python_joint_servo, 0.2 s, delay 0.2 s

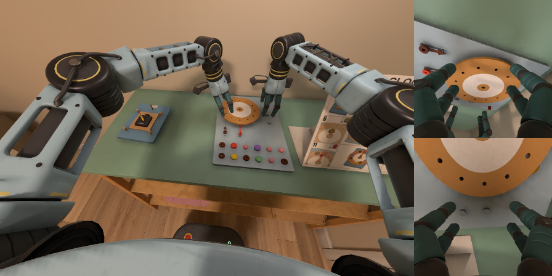R joints 96 21 -94 51 91 -95 34, 615 -201 68, -1 -8 -100, 100 -7 0, 75, tips 19 -46 131, 19 46 132, -19 46 131, -19 -46 131. L joints 102 10 -104 58 -65 69 64, 595 -13 78, 10 -30 -95, 94 33 0, 76, tips 19 46 131, 19 -46 131, -19 -46 131, -19 46 131. Torso joints 563. Base. Camera 129 7 455, 60 6 -80, 11 -99 0
right.servo_j([1.674, 0.363, -1.640, 0.883, 1.594, -1.651, 0.588])
right.gripper.move(0.075)
right.move_thumb(0.019, -0.046, 0.131)
right.move_index(0.019, 0.046, 0.132)
right.move_middle(-0.019, 0.046, 0.131)
right.move_ring(-0.019, -0.046, 0.131)
left.servo_j([1.784, 0.171, -1.822, 1.021, -1.142, 1.208, 1.123])
left.gripper.move(0.076)
left.move_thumb(0.019, 0.046, 0.131)
left.move_index(0.019, -0.046, 0.131)
left.move_middle(-0.019, -0.046, 0.131)
left.move_ring(-0.019, 0.046, 0.131)
torso.move(0.563)
base.move(0.000, 0.000, 0.000)

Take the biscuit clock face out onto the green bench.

right.servo_j([1.668, 0.367, -1.639, 0.887, 1.593, -1.647, 0.585])
right.gripper.move(0.076)
left.servo_j([1.771, 0.176, -1.828, 1.032, -1.154, 1.180, 1.134])
left.gripper.move(0.075)
left.move_index(0.019, -0.046, 0.132)
left.move_middle(-0.019, -0.046, 0.132)
left.move_ring(-0.019, 0.046, 0.132)
